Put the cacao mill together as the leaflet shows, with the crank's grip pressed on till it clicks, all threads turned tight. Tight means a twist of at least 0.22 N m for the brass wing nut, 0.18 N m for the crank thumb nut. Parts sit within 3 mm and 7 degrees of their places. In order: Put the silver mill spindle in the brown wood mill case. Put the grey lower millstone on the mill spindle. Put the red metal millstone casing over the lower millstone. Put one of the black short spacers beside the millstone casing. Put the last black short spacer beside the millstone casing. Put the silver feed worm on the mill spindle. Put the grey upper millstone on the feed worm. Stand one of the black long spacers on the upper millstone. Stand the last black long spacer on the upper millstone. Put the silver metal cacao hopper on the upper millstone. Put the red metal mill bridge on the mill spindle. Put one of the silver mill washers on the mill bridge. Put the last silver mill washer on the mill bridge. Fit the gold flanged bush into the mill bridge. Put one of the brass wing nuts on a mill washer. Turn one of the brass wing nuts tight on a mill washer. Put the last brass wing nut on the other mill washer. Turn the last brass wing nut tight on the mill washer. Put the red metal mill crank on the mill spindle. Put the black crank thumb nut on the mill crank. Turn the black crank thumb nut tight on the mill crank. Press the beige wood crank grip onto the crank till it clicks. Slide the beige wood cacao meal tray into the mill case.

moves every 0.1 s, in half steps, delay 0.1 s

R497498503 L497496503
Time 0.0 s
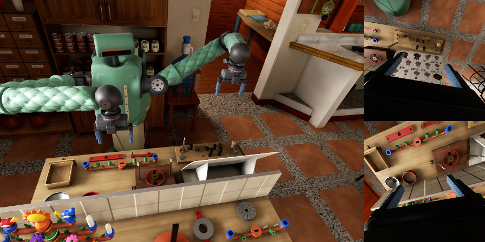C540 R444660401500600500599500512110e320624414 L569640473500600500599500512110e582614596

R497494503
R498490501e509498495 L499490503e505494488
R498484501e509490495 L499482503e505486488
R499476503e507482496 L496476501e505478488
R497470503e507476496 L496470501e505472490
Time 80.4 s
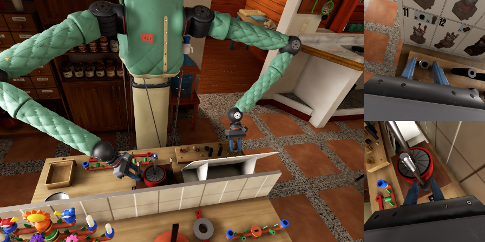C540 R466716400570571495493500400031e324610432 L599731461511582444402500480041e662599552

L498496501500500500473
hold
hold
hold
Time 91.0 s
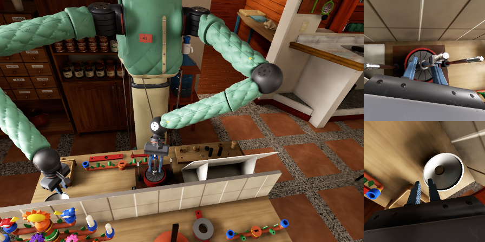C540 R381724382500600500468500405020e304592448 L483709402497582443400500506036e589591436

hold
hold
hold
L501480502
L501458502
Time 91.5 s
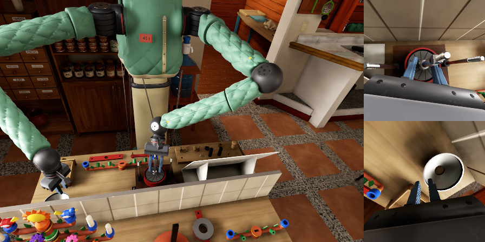C540 R381724382500600500468500405020e304592448 L483708402496582443400500506036e589590436

L501438504
L501424504
L503410501
L503404495500496500500
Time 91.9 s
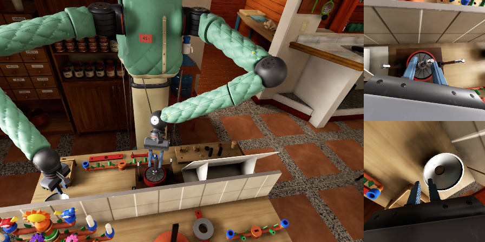C540 R381724382500600500468500405020e304591448 L483695402496582443400500507036e591579437

L509420474500486500500
L511440450502474499540
L515462434503464501540e473482488
L520470424503456501540
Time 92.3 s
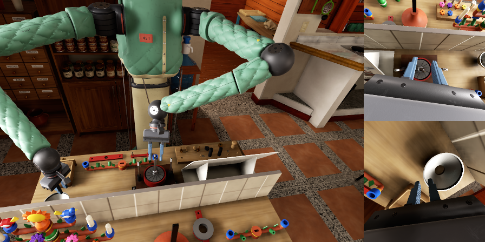C540 R381724383500600500468500405020e304592448 L485680395504582443400500494041e590570436

L531490421502450499540
L540504414502444499534
L547512416503440501500
L553512422501438502500
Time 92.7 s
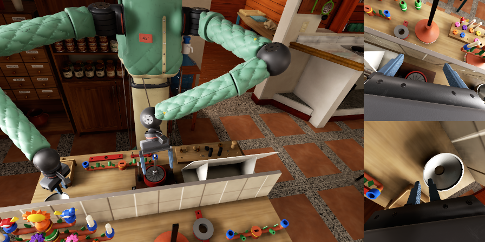C540 R381724382500600500468500405020e304591448 L491680377524584450409500458108e585574434

L562514430501438502500e470538484
L567514434501438502500
L572514443501438502500
L577520452501440502500
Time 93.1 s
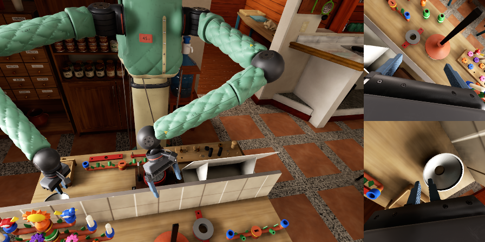C540 R381724382500600500468500405020e304591448 L504683362541585466437500423108e583580432

L586534460501440502500
L592552466501440502500
L598566473501438502500e488570502
L598574479499440503500e486570502
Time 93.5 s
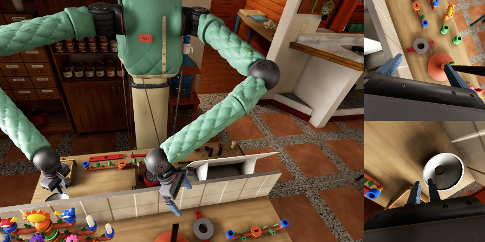C540 R381724382500600500468500405020e304591448 L521692354550586488476500403108e584592433

L587588489499450503500e485576505
L572600496499462503500e476584503
L555604501498472501500e467586502
L544600501498478501500e458584501
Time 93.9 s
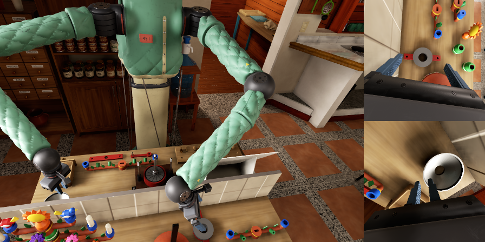C540 R381724382500600500468500405020e304591448 L538712351550586506510500401108e583606435

L526580502498486501500e458570501
L518558503e461554498
L507540502
L503530501500500500500
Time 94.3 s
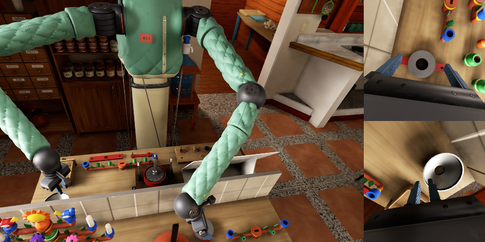C540 R381724382500600500468500405020e304591448 L544728351549586510519500402108e579615436

L499516503
hold
hold
hold
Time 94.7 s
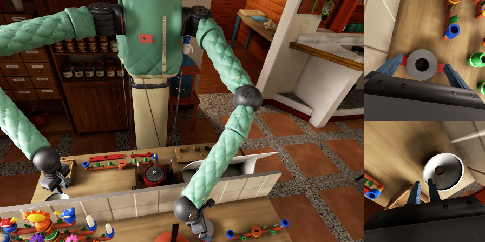C540 R381724382500600500468500405020e304591448 L543731351549586510519500402108e578617436

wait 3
L502520506
L502540506
L500542506
L501528504
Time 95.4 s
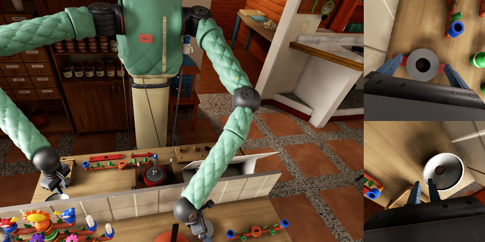C540 R381724382500600500468500405020e304591448 L543737351549586510519500402108e575621437

L501512504
hold
hold
L501496502500498500473
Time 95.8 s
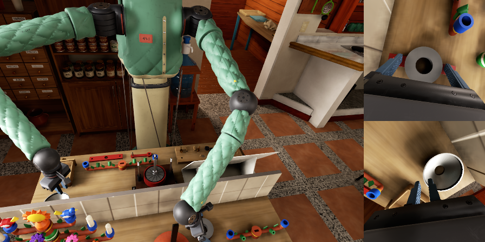C540 R381724382500600500468500405020e304591448 L543739351549586510519500402108e575623437

hold
L501498502
hold
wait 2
L501478504
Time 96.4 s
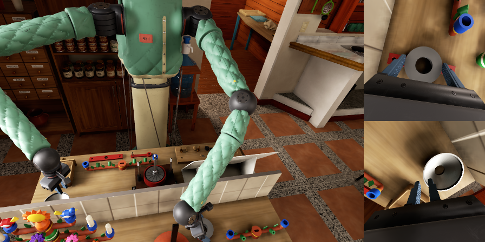C540 R381724382500600500468500405020e304591448 L543739351549586510520500402092e574623437

L501454504e495480491
L503428501e505464490
L501412502e510458491
L501396502e517452495
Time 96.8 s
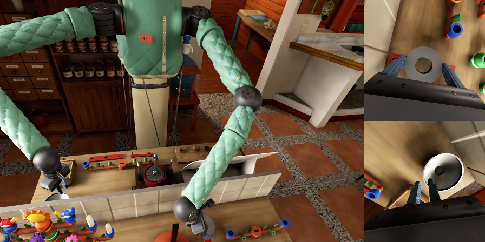C540 R381724382500600500468500405020e304591448 L543728351549586510520500402092e580614436

L501384502e517446493
L503374501e517440493
L501372502e515440495
L499376503500500500500e511442494
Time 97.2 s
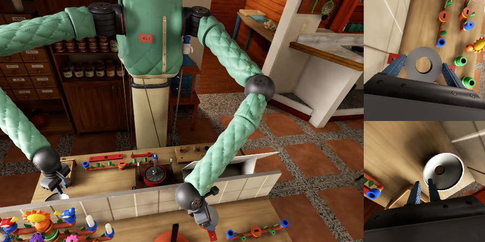C540 R381724382500600500468500405020e304591448 L543704351549587510520500402092e588600437

L496380506500504500500e509444495
L481388521500516500500e510442497
L463396535500530500500
L448408548500542500500
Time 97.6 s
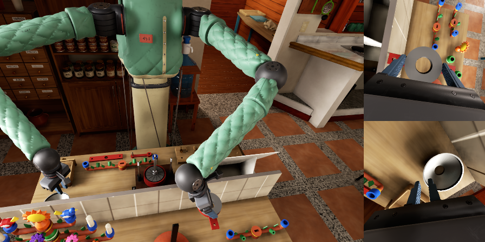C540 R381724382500600500468500405020e304591448 L539682355550587504509500400092e594586438

L444420554500546500500
Re512506486 L433438561500554500500e503458501
L425458568502560499500e497466499
L418474572502562499500e492474496
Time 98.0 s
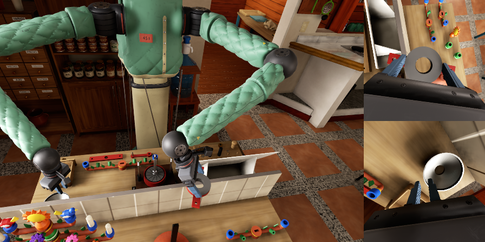C540 R381724382500600500468500405020e304591448 L526669367548586485471500404092e598575441

L418484572500562500500e490482495
L416492573500564500500e485488492
L417502575500564500500e487494492
L417504575500564500500e484498490
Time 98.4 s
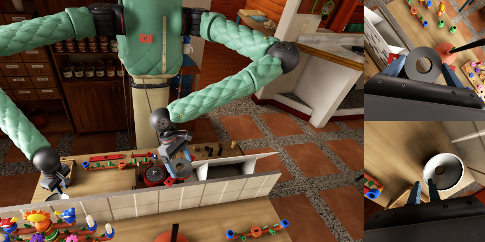C540 R381724382500600500468500405020e304591448 L508668381537586466432500427092e598571440

L415506575501564502500e482498489
R501500504 L419510574502562499500e477504486
L425506568500556500500e472504486
L442508554500542500500e479508488
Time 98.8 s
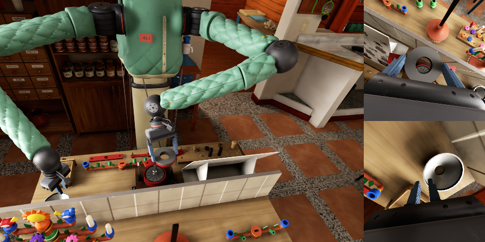C540 R381724382500600500468500405020e304591448 L491670396519586453407500463092e594570438

L460510538501530502500e482510491
L474506525501520502500e485504492
L483506520500514500500e485508492
L492502513500508500500
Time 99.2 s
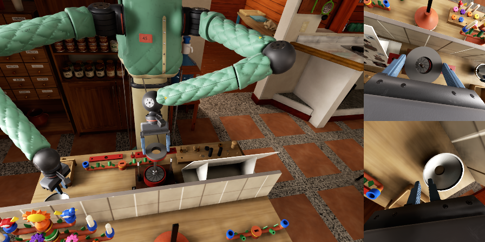C540 R381724382500600500468500405020e304591448 L484673401510587451402500479092e592570437

L498504507
hold
hold
hold
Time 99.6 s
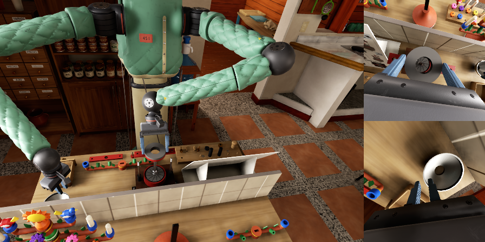C540 R381724382500600500468500405020e304591448 L484674402510587451402500481092e592571437

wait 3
L501516504
L501538504
L501548504
L501542504
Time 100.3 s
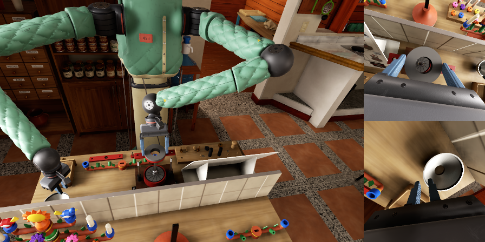C540 R381724382500600500468500405020e304591448 L484679402510587451402500481092e591576436

L502524506
hold
hold
hold
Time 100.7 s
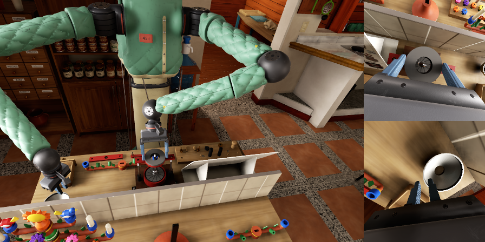C540 R381724382500600500468500405020e304591448 L484684402510587451402500481092e590578436

hold
L503498501
L503502501
L501506504
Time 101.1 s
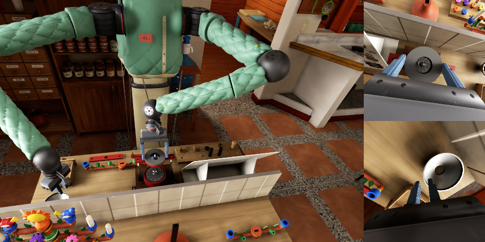C540 R381724382500600500468500405020e304591448 L484684402510587451402500481092e590579436

L501506504
L501506504
L501506504
L501506504
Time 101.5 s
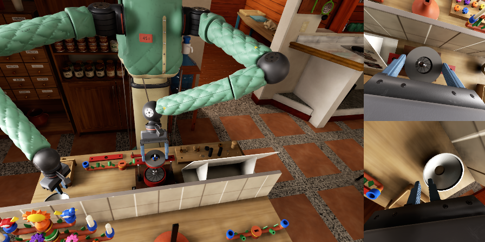C540 R381724382500600500468500405020e304591448 L484687402510587451402500480092e590581436

L501506504
L501506504
L501506504
L501506504
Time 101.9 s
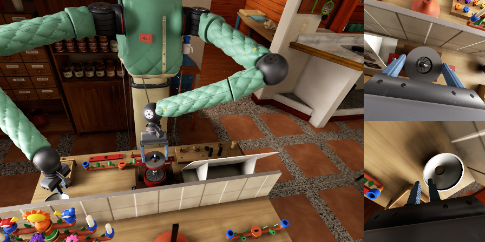C540 R381724382500600500468500405020e304591448 L484689402510587451402500481092e590582436

L501508504
L501508504
L503506501
L503502501
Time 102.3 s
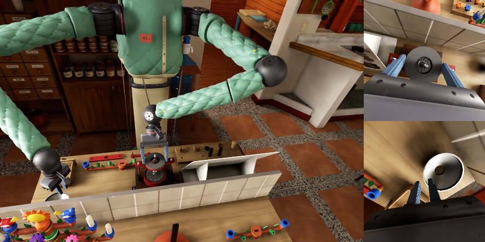C540 R381724382500600500468500405020e304591448 L484691402510587451402500480092e589584436

hold
hold
L501500502
hold
L500498500
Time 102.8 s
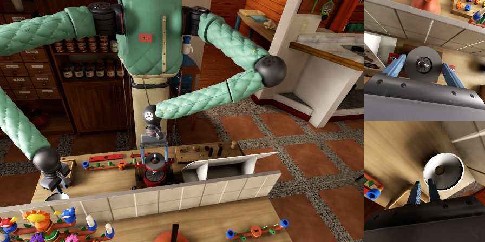C540 R381724382500600500468500405020e305591447 L484691402510587451402500481092e589584436

L502498499500498500500
hold
L503496503
L506494504498502501500
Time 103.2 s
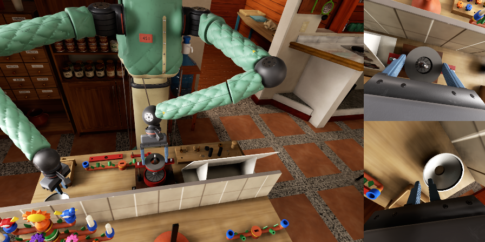C540 R381724382500600500468500405020e304591448 L484692402510587451402500480092e589584436

hold
L502494506
L500494506
L500494506499498498500
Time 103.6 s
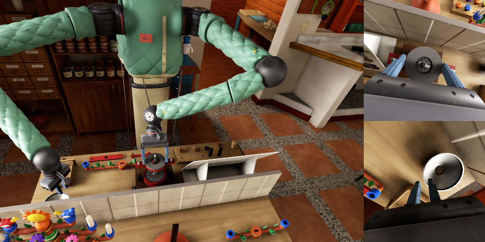C540 R381724382500600500468500405020e304591448 L484692402509587451402500481092e590584436

L497496505
L497496503
hold
L501494502
